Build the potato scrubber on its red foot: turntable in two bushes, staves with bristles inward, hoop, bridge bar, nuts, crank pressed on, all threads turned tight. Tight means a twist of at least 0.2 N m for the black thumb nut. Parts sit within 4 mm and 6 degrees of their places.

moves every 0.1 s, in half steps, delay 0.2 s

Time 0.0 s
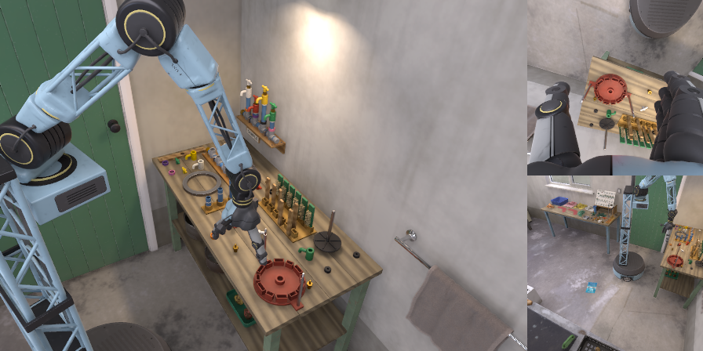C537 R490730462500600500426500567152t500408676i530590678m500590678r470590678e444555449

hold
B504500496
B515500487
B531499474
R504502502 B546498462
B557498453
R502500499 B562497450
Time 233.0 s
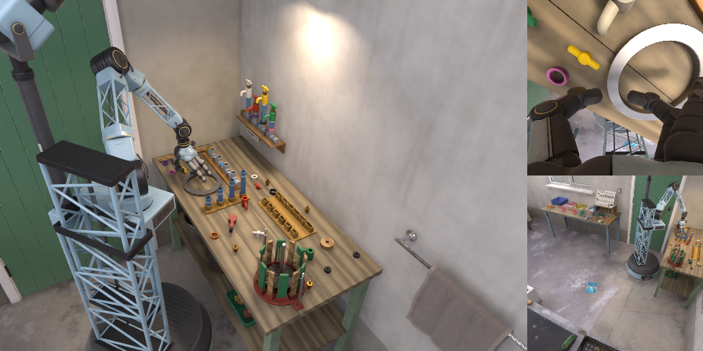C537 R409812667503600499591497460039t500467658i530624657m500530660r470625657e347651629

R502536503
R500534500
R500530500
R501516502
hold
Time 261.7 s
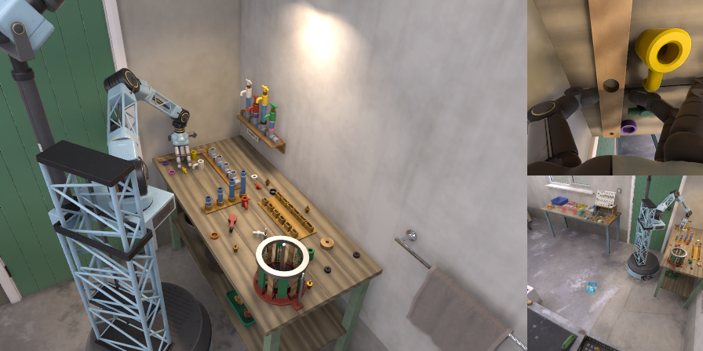C537 R389824720493600496540499408044t500463658i530625657m500531660r470625657e350680646

Rm500495500
Rm500495500
Rm500495500
Rm500495500
Rt500501500m500499500
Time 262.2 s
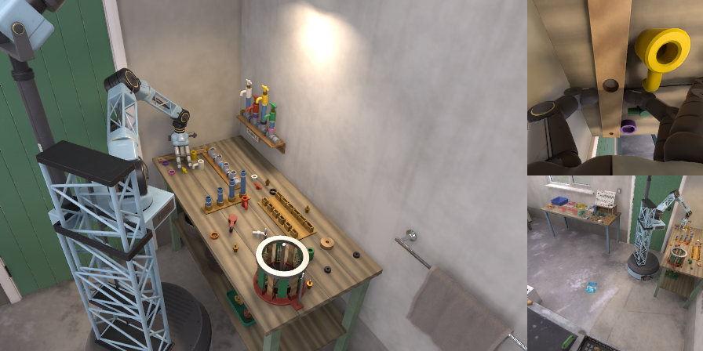C537 R389824720492600496540499408037t500463658i530625657m500523660r470625657e350680646

Rt500508497i500498502m500489494r500496503
Rt500515495i500494505m500480488r500493506
Rt500520493i500491508m500474484r500492506
Ri500492507r500492506
Rt500519492r500492506
Ri500491507r500492505
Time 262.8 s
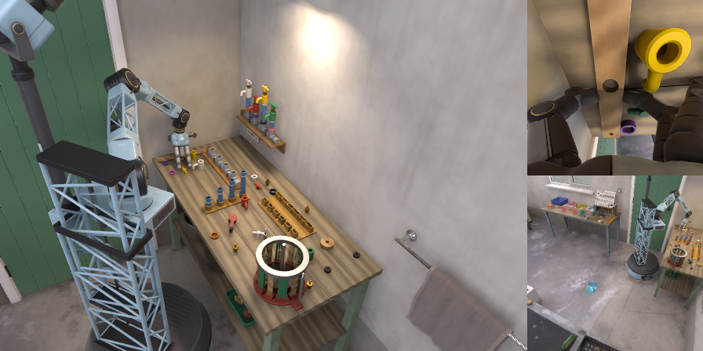C537 R389824720492600496540499408032t500464658i530622660m500520659r470619662e350680646

Ri500489508r500492505
Rt500518493i500489508r500492505
Rr500492505
Rr500492505
Rr500492505
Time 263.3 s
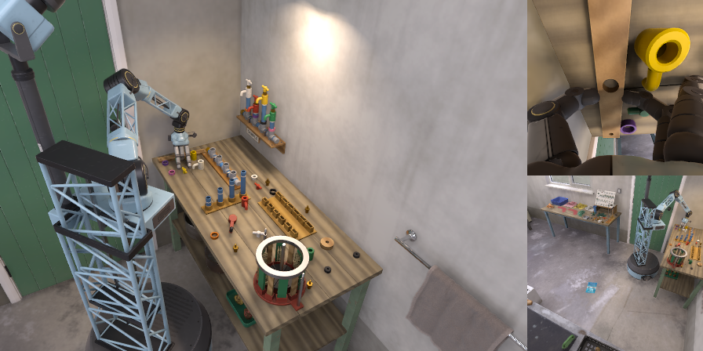C537 R389824720493600494540498408032t500465658i530617664m500520659r470610668e349680646

hold
Rr500492505
R500500500
R500486500505496504500
R500466500505494504500
R502444499t500518492r500492504
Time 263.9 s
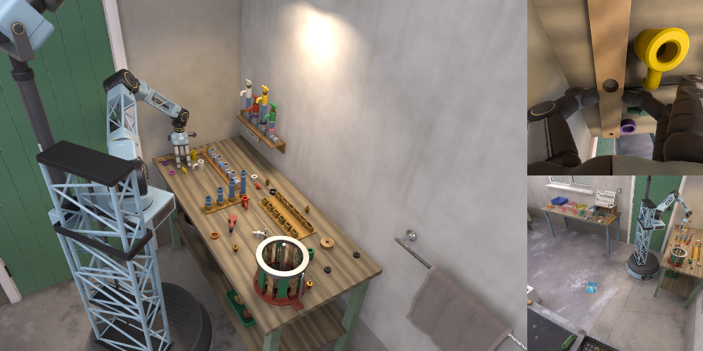C537 R389823720494600493540496409032t500464658i530615665m500520659r470608670e349681646

R503430498504498502500
R502422496i500503498r500495502
R506422491500498500500
R517430475500496500500
R525440462500492500500
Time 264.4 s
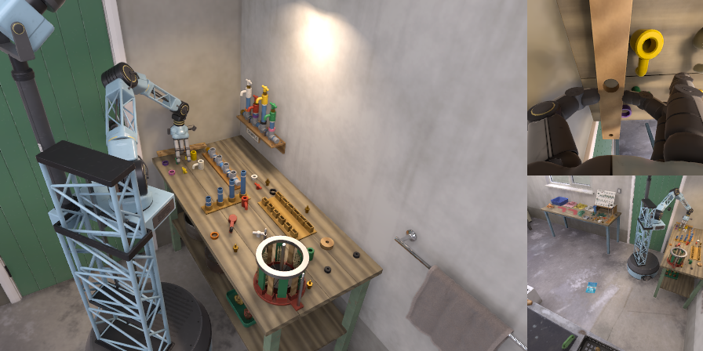C537 R389810719492600496543499410032t500465657i530604673m500520659r470597675e350671642

R527456457500492500500
R520470465500494500500
R513486480
R506494491e494500499
Re492506503
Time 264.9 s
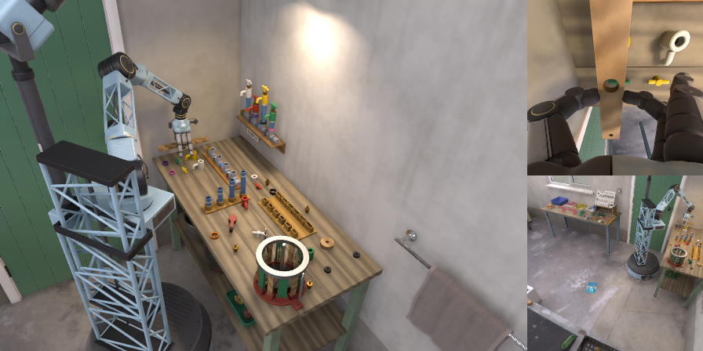C537 R394797711493600496547500412032t500465657i530604673m500520659r470596676e351658635

hold
hold
R504498495
R511494481500496500500
R525488462500490500500
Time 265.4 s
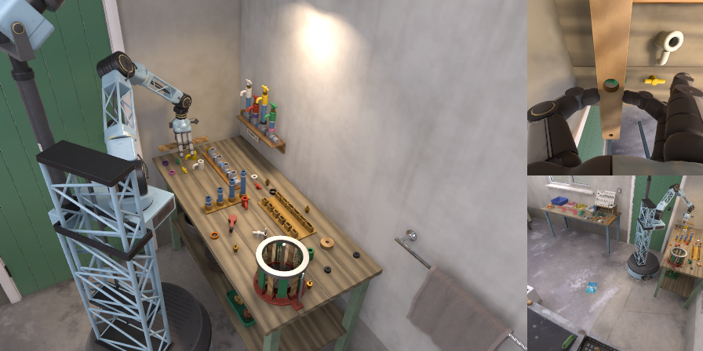C537 R395796710493600495548500412032t500465657i530604673m500520659r470596676e351657635

R541480438500486500500
R554474417499482498500
R561470406499480498500
R564468404499480498500
R566470400500480500500
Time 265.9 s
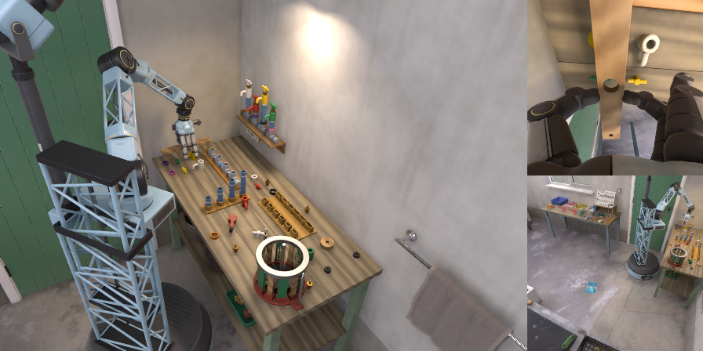C537 R402793699493600495555499417032t500465657i530604673m500520659r470596676e355649630

R568468396500478500500
R569466393499476498500
R569466393499476498500
R569468393497478499500e538452452
R572468394497478499500
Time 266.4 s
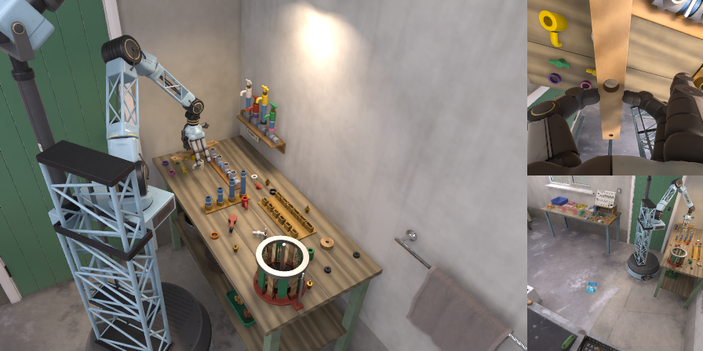C537 R418786674495600495570500429032t500465657i530604673m500520659r470596676e366634619

R569468393497478499500
R569466393499476498500
R571466392499476498500
R569468393499478498500
R569470393499478498500
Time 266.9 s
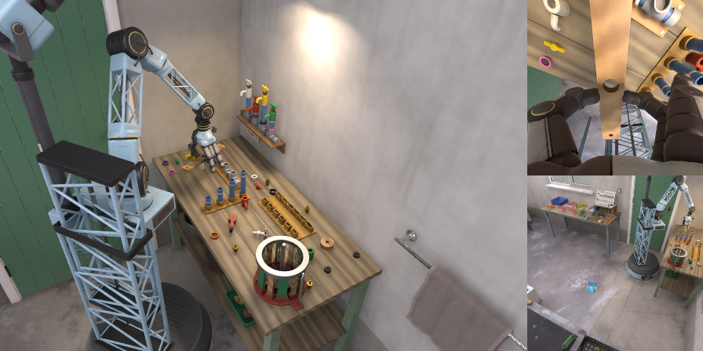C537 R435778647496600493583499444032t500465657i530604673m500520659r470596676e377621605

R571472392499478498500
R572474394499476498500
R571476392497476499500
R571476392497476499500
R572478391499478498500
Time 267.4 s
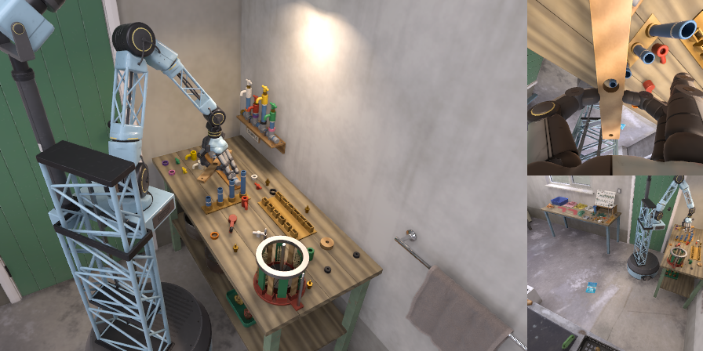C537 R453771620498600493593499462032t500465657i530604673m500520660r470596676e389612590

R571480392499478498500
R571482392499478498500
R571482392499476498500
R571484389499476498500
R571486389499476498500
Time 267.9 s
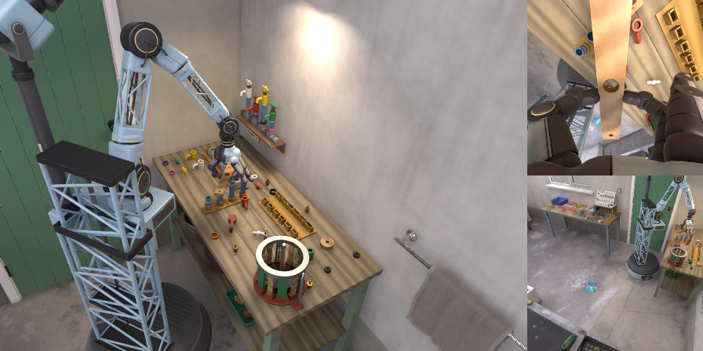C537 R470765592500600493598499482032t500465657i530604673m500520660r470596676e399607576

R571488392499478498500e541502478
R570490395499478498500e542506487
R566492400497478499500t500517493m500474483r500499501e543508489
R566492400497478499500e547508481
R565492401499480498500e550508477
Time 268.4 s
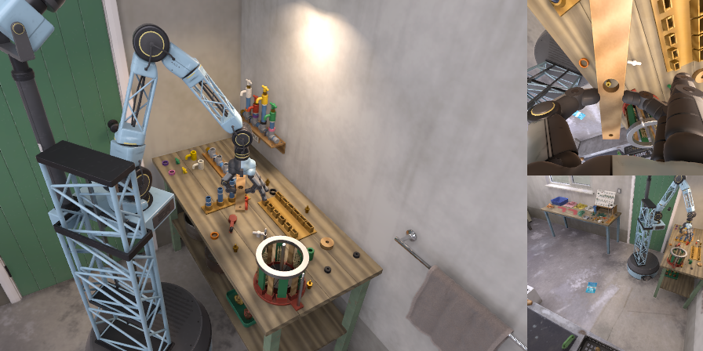C537 R488762565502600494600498502032t500465657i530604673m500520660r470596676e410607568

R565494398499480498500
R563494399499478498500
R565492398499478498500
R567492397499478498500
R568492396499478498500
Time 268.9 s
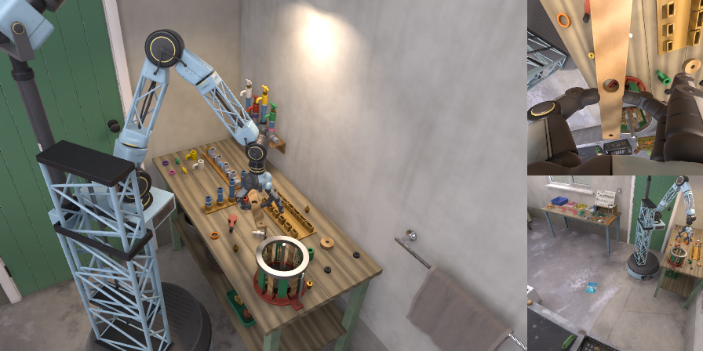C537 R504761540503600494598498521032t500465657i530605673m500520659r470595677e423609562

R569492393502478499500
R570492391502478499500
R570492391499478498500
R565494401499478498500
R552498419499482498500
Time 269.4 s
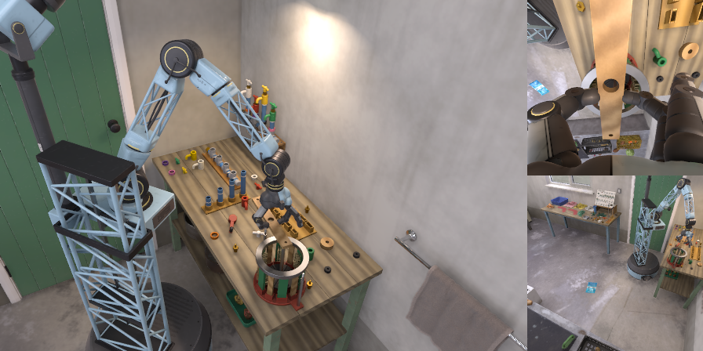C537 R521759513504600495592498540032t500465657i530605672m500520659r470595677e438613551

R537506440501488497500
R519520471499494498500
R506526491
R500518500
R498506501
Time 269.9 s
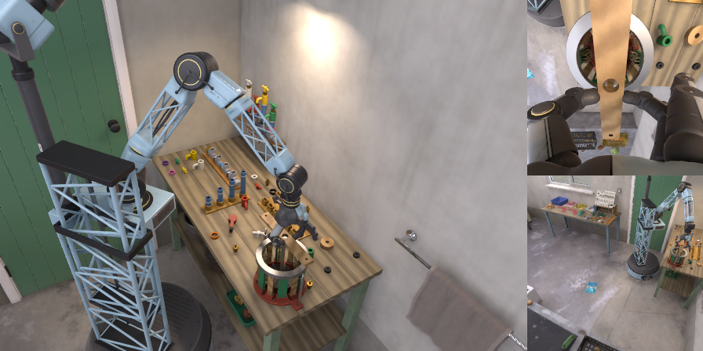C537 R533760495505600496585498552032t500465657i530605672m500520659r470595677e450619542

R498500501
hold
hold
hold
R497508499501502502500
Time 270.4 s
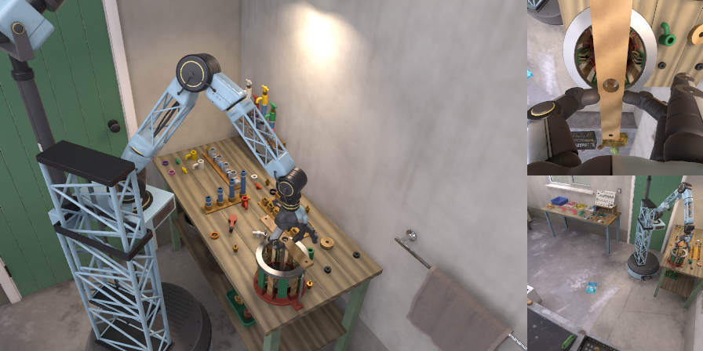C537 R533763495506600495585498552032t500465657i530605672m500520659r470595677e451620542

R497522499501504502500
R498536501e522516505
R498542501500502500500e524518504
R498540501e523518502
R500532500
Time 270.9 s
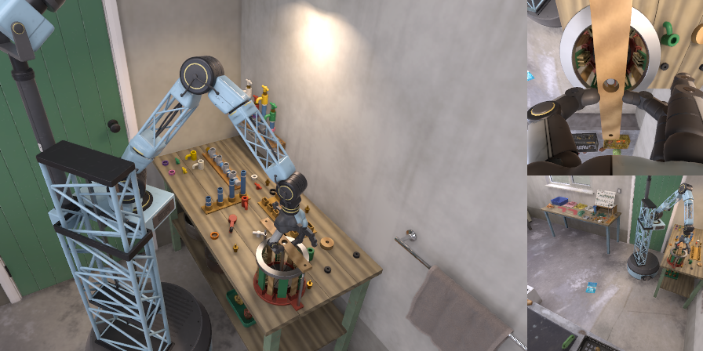C537 R533768495505600495586498550032t500465657i530605672m500520659r470595677e454622543

R500518500
R500506500
hold
hold
hold
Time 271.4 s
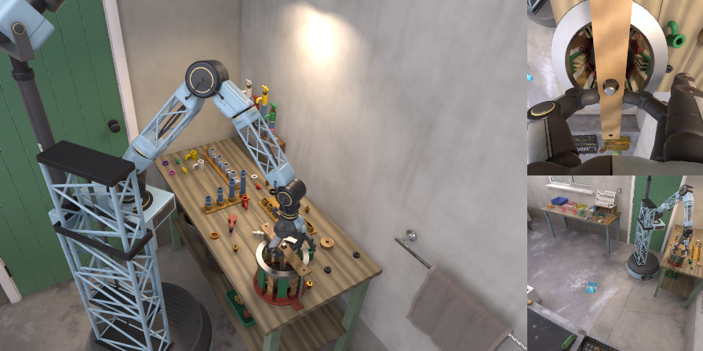C537 R533774495505600495586498550032t500465657i530605672m500520659r470595677e458625543

R500502500502500499500
R499506498
R499510498501500497500
R498510501501500497500
R498510501502500496500
R498512501
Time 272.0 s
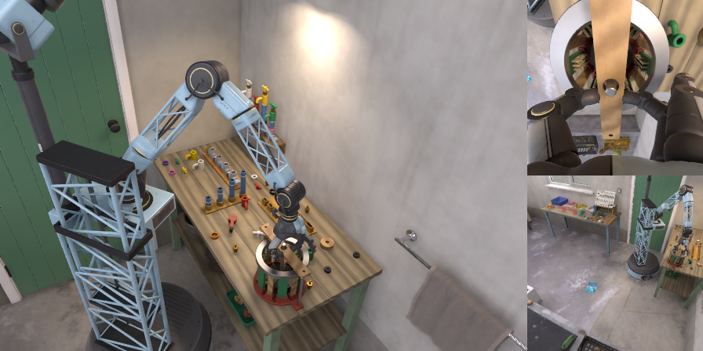C537 R533775495506600496586497550032t500465657i530605672m500520659r470595677e458625542

R499512498502500496500
R500512500
R500510500502500496500
R498508501
R500504500
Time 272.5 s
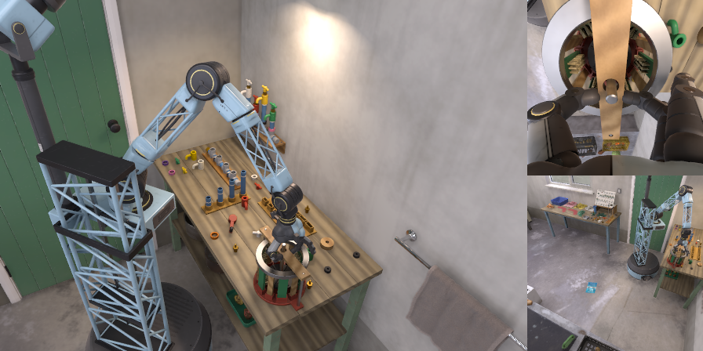C537 R532778495509600497586494550032t500465657i530605672m500520659r470595677e458625539

hold
R500500500
hold
Rt500517494
R498500501503498501500t500513496m500479487r500499500
R498504501506498498500t500509498i500502499m500484491r500498500
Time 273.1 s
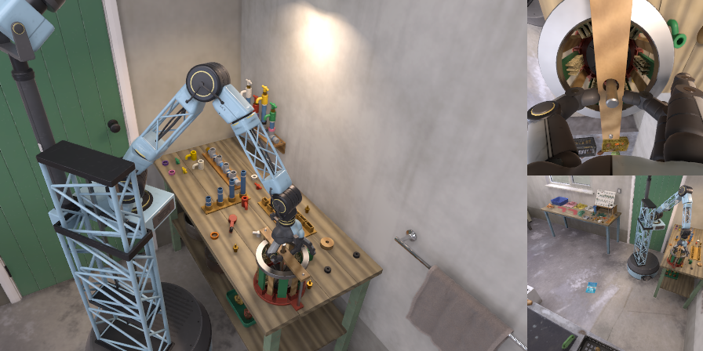C537 R533780495510599498586492550032t500465657i530605672m500520659r470595677e459626538

R500506500509500499500t500507498m500487493
R500506500509500499500t500506499m500490495
R500506500507500500500t500505499m500492496r500501500
R500506500507498500500t500504499i500501499m500493496
R500506500506500498500t500503499m500493496r500501500
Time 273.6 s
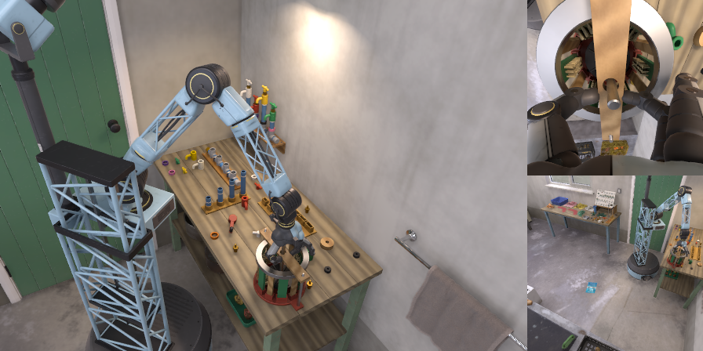C537 R532781495510599503586490550033t500464658i530606671m500520660r470592677e459626534

R500506500504500500500m500494497r500501500
Ri500498501r500502499
Rt500502501r500503498
Rm500494497r500504498
R500498500i500499500r500505498
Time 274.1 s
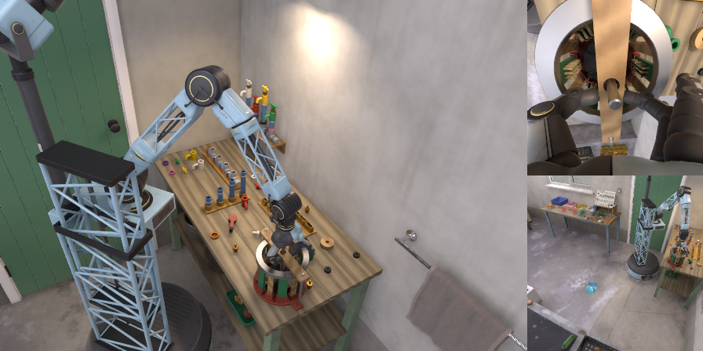C537 R532781495510599506586488550034t500464657i530607671m500522660r470595676e460626531

Rr500505498
Rt500502500
R500502500i500498501
R500500500
hold
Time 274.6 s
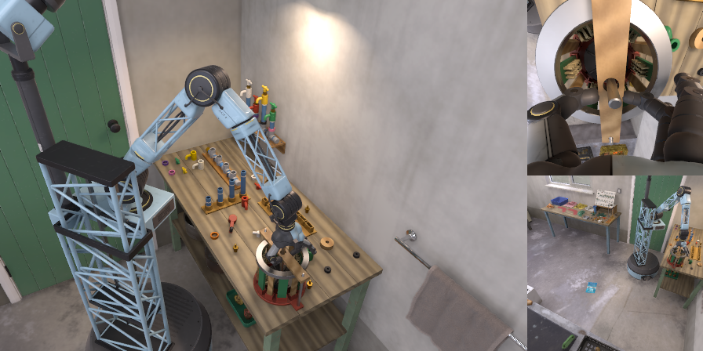C537 R532781495510599507586488550034t500463658i530604672m500521660r470601674e459626531

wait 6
Rr500501499
Rt500501500m500497499r500501500
Rt500500501m500499500r500499500
Rm500501500r500499500
Rt500499502
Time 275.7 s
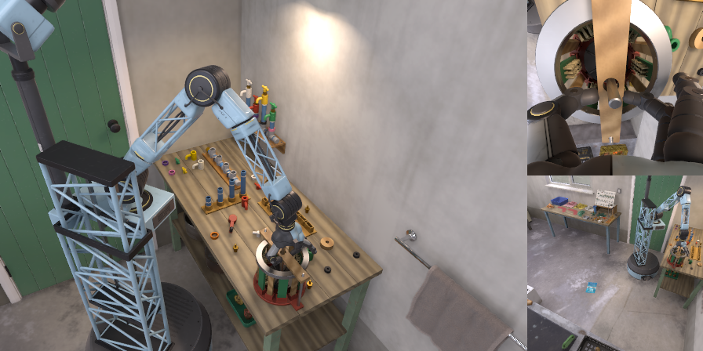C537 R532781495510599507586488550035t500463658i530602673m500522660r470602673e459626531

Rt500499502m500501499
Rt500498503m500501499
Rt500497505m500503499
hold
Rt500500501i500507496m500504500r500508496
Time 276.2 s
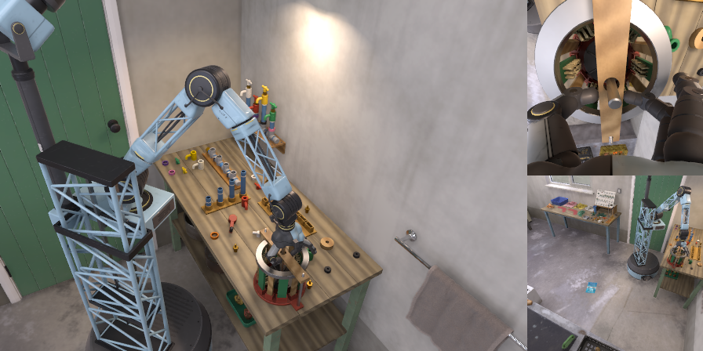C537 R532781495510599507586488550039t500461661i530602673m500524660r470601673e459626531

Rt500501499i500514491m500506501r500513493
Rt500502498i500516489m500507501r500515490
Rt500501498i500514489r500515489
Rt500502497i500509492r500511491
Rt500502496i500506495r500508494
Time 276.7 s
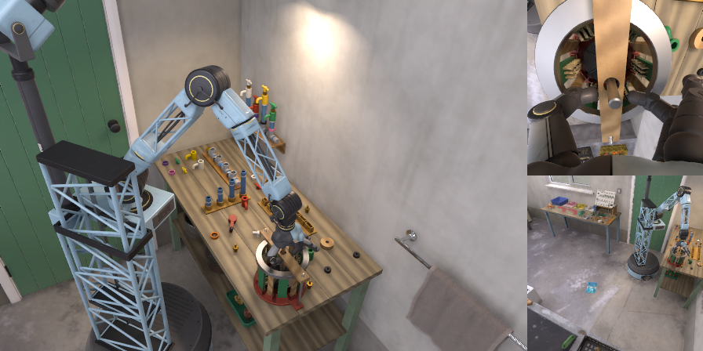C537 R532781495510599507586488550047t500461662i530616664m500531660r470614665e459626531

Rt500502497
hold
Rt500501499
hold
R496500498t500501499
R493498497
R493480497
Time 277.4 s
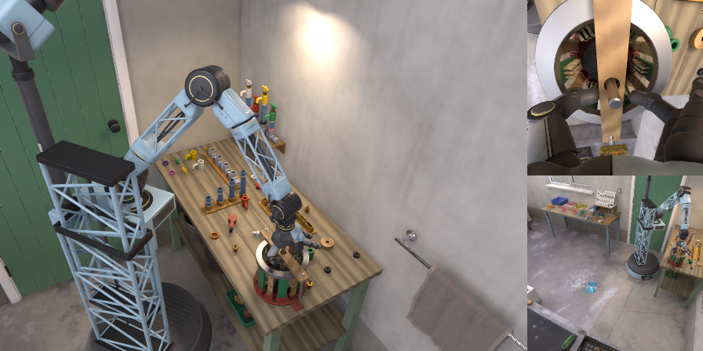C537 R532781495510599507586488550046t500463658i530624657m500533660r470624657e459626531

R496460500t500501500i500501500r500500499
R497440507i500499501m500497499r500499500
R493440519500498500500t500502500i500494505m500496498r500496503
R482454542500496500500t500499501i500499500m500499500r500502499
R470476567500494500500t500501500i500502498m500498500r500499501
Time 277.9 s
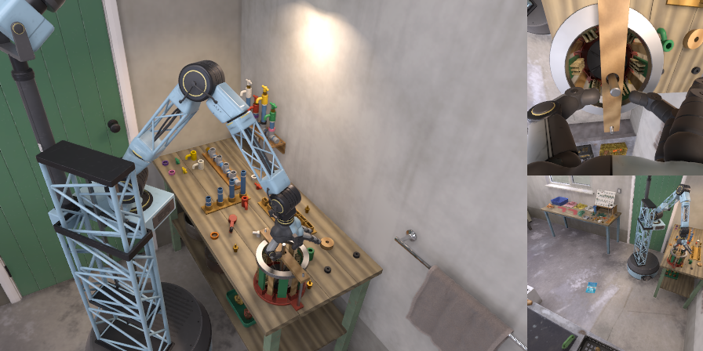C537 R531772496511599507586487550044t500464658i530623658m500532660r470623658e455622532

R459492591498492501500i500503497m500502501r500502498
R455496603498490501500i500503497r500501499
R452498610501490502500
R452498610501490502500
R454498609500488500500
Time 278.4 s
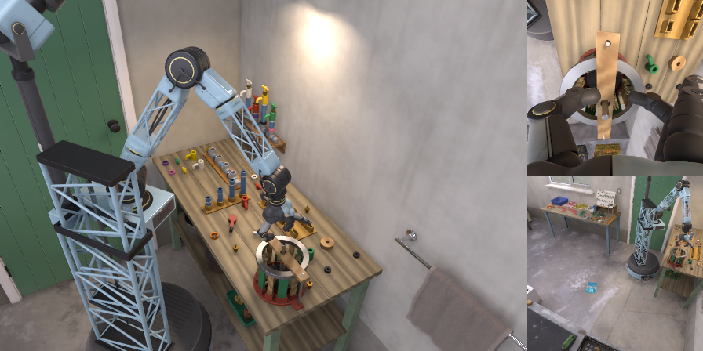C537 R523768515510599507582488555043t500465658i530616664m500531660r470624657e443615540

R454498609500488500500
R451498608501490502500
R454498609501490502500
R452498610501490502500
R454498609500490500500
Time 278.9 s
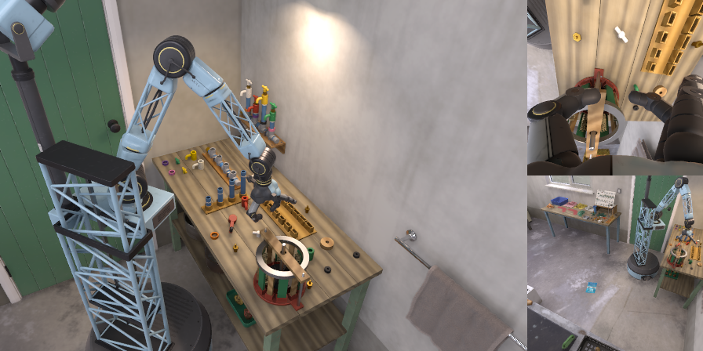C537 R511767542510599508577488562043t500465658i530616665m500532660r470625657e432610548

R453498607502490499500
R454498609503488501500
R452498610501488502500
R454498609500490500500i500506495
R452498610500490500500
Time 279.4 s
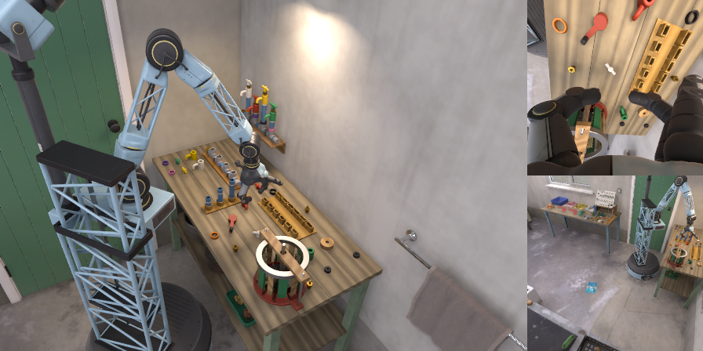C537 R499767570509599509571488569043t500465658i530616665m500532660r470625657e422607555

R453498607501490502500e472500537
R454500609501490502500i500505496
R455502610501490502500i500505496
R458504611502488499500i500505496
R459506610502488499500i500504496
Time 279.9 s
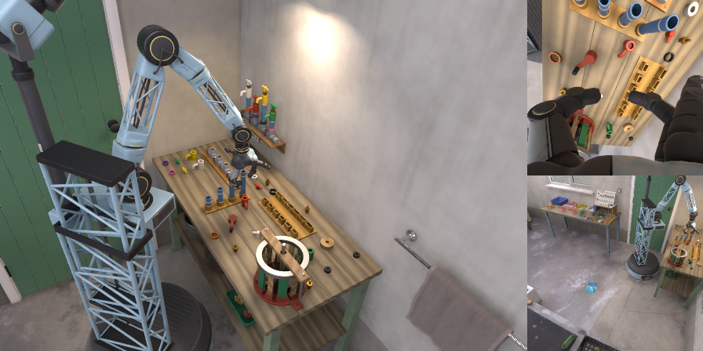C537 R487767597508599509565488575043t500465658i530620662m500532660r470625657e415607565

R462512610501490502500
R466518613501490502500i500503497
R475526612501490502500i500505496
R481532610500490500500i500503497
R493542607500490500500i500503497
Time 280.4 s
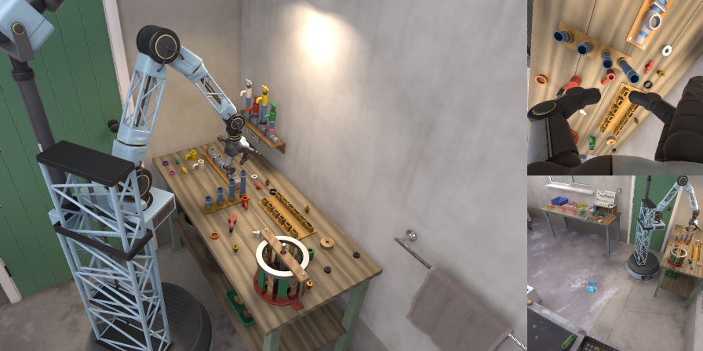C537 R478770625507599509558489581043t500465658i530621660m500532660r470625657e412610577

R503550600500490500500i500501499
R516560587501492502500
R525566575501492502500
R535570561502492499500
R540572555502492499500
